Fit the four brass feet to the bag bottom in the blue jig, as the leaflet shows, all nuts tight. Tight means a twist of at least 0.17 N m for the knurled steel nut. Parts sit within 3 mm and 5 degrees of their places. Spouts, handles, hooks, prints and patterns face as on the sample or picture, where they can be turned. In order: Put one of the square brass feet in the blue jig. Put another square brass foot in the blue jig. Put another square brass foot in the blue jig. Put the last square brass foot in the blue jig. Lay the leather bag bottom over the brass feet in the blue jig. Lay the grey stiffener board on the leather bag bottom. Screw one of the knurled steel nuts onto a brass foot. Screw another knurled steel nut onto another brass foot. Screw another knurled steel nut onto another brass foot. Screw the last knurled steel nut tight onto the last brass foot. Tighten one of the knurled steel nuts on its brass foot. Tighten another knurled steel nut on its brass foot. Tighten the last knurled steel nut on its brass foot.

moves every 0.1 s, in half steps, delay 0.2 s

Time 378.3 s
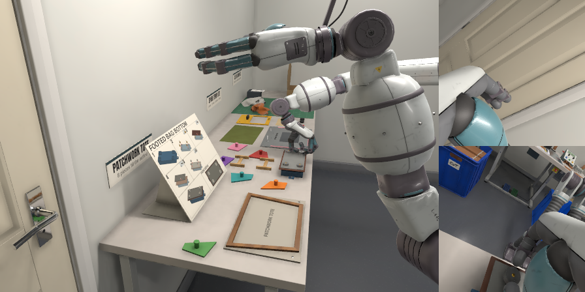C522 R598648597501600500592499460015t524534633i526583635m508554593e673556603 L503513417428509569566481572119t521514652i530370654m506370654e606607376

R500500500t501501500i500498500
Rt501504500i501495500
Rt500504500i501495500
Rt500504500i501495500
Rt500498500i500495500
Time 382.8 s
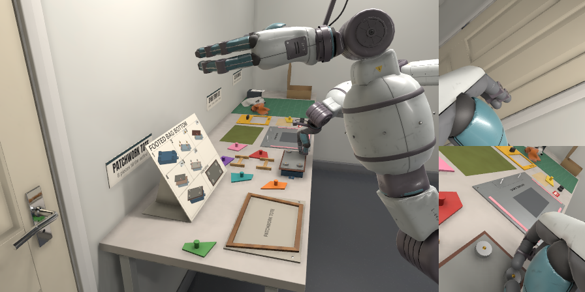C522 R599648598498600499512501599009t524536633i527575635m509555579e698560613 L503513417428509568566481572119t521514652i530370654m506370654e606607376

R501504498501576496500
R500504500501532496500
hold
hold
Rt501505499i501495497
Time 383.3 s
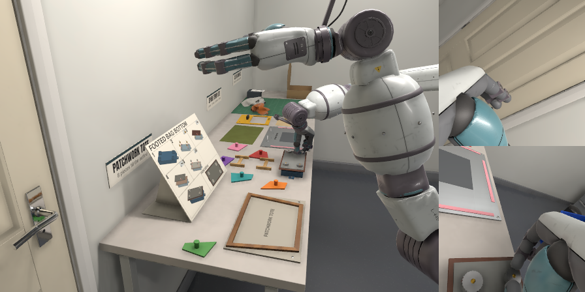C522 R599648598500600501577499563009t524536633i527576635m509555579e683567605 L503513417428510569566481572119t521514652i530370654m506370654e607607377

R499504502t500502500i500498499
R499502502498492499500t500499500i500501500
R499502502498476499500
R501502503500440500500t500499500
R500500504500406500500t500498500i500501500e556466533
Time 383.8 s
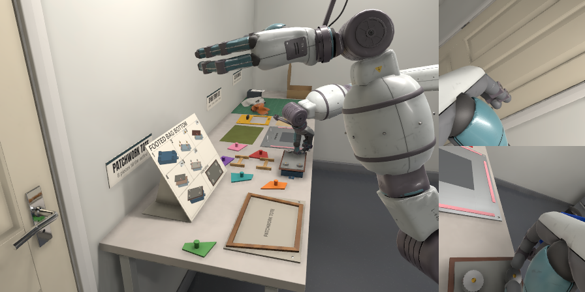C522 R598648598500600501575499566010t523536633i526577635m509555579e683567605 L503513417428509569566481572119t521514652i530370654m506370654e607607376

R501498503500386500500t500497500i499503500
R501496503500382500500t500495500i499504500e590458540
R501498503499380502500t500497500i499504500m500500502
R499498502499380502500t501500500i500503500m500499507e610462532
R499498502497380501500t501503501m500498509
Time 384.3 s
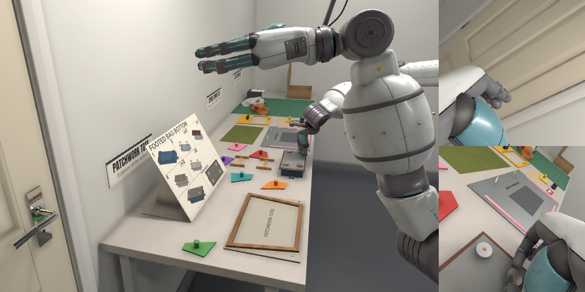C522 R598648599501600501497499600016t523531633i526580636m509555579e697560613 L504513417428509569566481572119t521514652i530370654m506370654e606607376

R497496501497384501500m500499509
R499498502499400504500t500502500e577470513
R497498501499416504500m500501504
R497498501497424503500
R498498499497434501500
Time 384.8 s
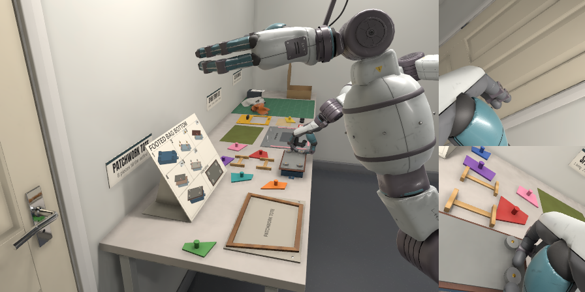C522 R598648599502600502415501553014t524534633i526582636m508554591e721551619 L504513417428509569566481572119t521514652i530370654m506370654e606607376

R497500501497444501500
R496500500497450501500e497482501
R497498501497454501500
R497498501498454499500
R500500500498454499500
